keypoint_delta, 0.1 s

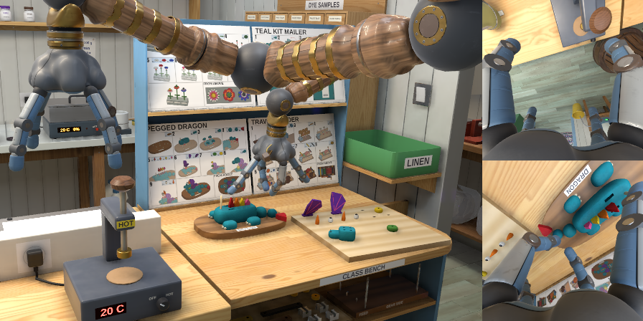R 109 504 1561, -5 99 11, -48 -12 87, 18, tips 0 -18 179, 138 0 164, 0 19 179, -140 0 162. L -299 233 910, 0 100 0, 54 0 84, 195, tips 0 110 179, 110 0 179, 0 -110 179, -110 0 179. Base. Camera 1490, 1 26 97, 100 -4 0

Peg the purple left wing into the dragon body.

R550501494493502517492493525t500500500i504500496m500500500r495500496 L500499500500500501500500501 B500500500
